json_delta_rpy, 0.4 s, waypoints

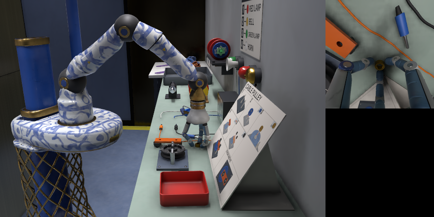R 539 180 864, 0 0 -100, 78 63 0, 30, tips 0 -24 145, 20 11 145, -20 12 145. Base. Camera 1038 -883 1345, -51 82 -27, 85 52 -3

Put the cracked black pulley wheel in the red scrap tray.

{"arm": {"position": {"x": -0.1, "y": -0.8, "z": 12.4}, "rotation": {"roll": 0.0, "pitch": 0.1, "yaw": 0.0}, "grip": 0.65, "thumb": {"thumb_x": 0.0, "thumb_y": -32.9, "thumb_z": 1.5}, "index": {"index_x": 28.5, "index_y": 16.8, "index_z": 1.6}, "middle": {"middle_x": -28.7, "middle_y": 16.7, "middle_z": 1.6}}}
